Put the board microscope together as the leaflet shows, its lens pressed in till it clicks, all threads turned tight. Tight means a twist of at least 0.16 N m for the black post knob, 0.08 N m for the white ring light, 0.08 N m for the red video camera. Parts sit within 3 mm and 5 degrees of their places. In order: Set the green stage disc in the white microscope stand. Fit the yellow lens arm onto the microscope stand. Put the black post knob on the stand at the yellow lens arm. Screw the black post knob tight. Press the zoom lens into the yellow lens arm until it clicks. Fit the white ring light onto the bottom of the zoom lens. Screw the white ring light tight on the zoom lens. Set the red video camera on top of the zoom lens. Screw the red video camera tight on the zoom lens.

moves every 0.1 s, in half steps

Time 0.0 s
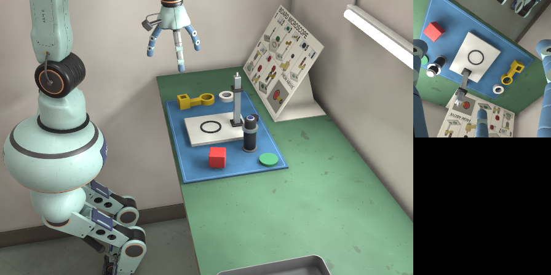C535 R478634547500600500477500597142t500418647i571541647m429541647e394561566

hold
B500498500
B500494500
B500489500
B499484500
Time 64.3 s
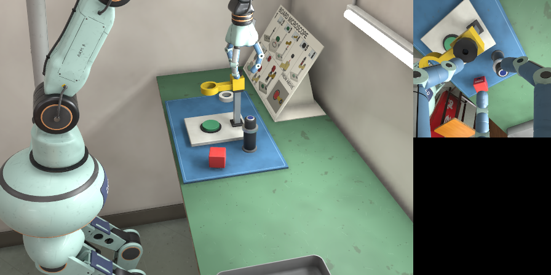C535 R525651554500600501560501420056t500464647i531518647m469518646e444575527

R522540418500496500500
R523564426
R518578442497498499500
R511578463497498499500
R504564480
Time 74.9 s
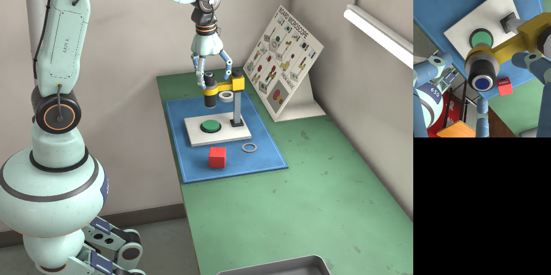C535 R501658559502600500563499423086t500449646i544526646m456526646e426566523

R501466502
R502456506498498501500
R500450515496496499500
R501448535492494494500
R501448556488490489500
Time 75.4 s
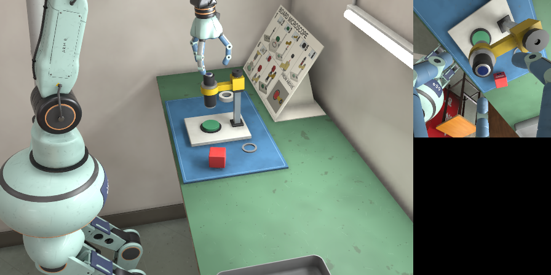C535 R501646563505600497565495424086t500449646i544526646m456526646e424566524

R503458577485486486500
R506470594482482483500
R509486604478478477500
R511500608477476474500
R511514610476476472500
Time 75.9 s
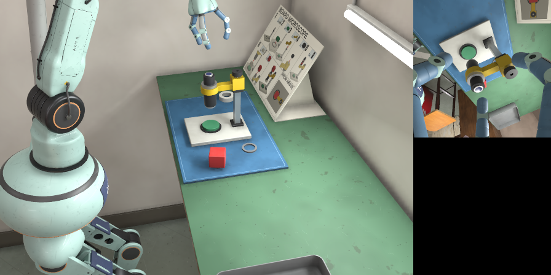C535 R503639588525595481574469440086t500449646i544526646m456526646e429570537

R511530608478474469500
R508540598480474469500
R502544587482476470500
R499542570488480474500
R497534549492484482500
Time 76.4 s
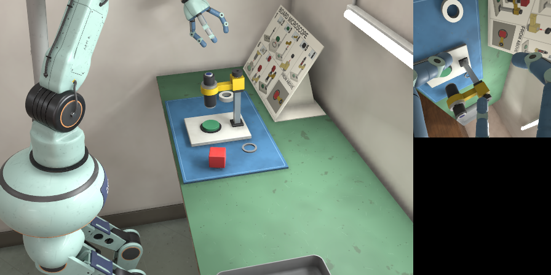C535 R506649613554580474572440465086t500449646i544526646m456526646e431579556

R498524526495490489500
R499516509
R500506500
hold
hold
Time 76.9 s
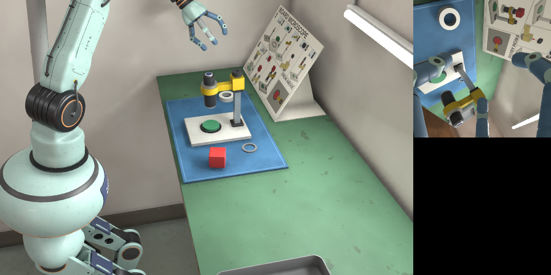C535 R505652617559576474570435470086t500449646i544526646m456526646e431581558

hold
Rt500521500
Rt500512505
Rt500524498
Rt500532487
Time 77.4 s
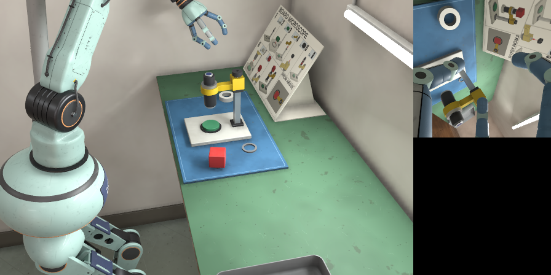C535 R505652616559576474570436470071t500471647i544526646m456526646e431580558

Rt500534483
Rt500528482
Rt500521485
Rt500518487
Rt500516488
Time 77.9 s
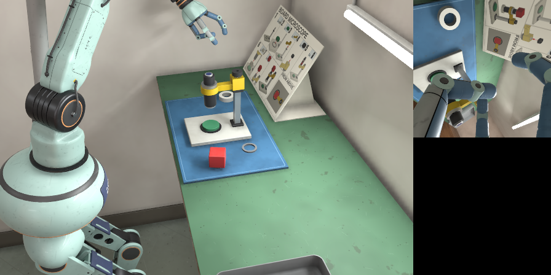C535 R505652616559577474570436470061t500513622i544526646m456526646e431580558

Rt500515487
Rt500512482
hold
R500502500t500503492
R500508500t500500495
